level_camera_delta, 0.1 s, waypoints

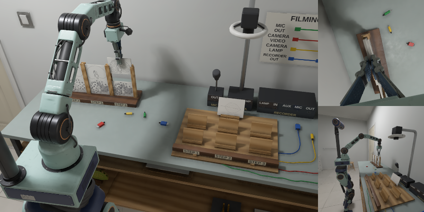R -241 775 1401, 1 100 0, -21 0 -98, 4. Base. Camera 1021, -3 61 79, 100 5 0

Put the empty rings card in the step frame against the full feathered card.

R500544500501502500496 B500500500
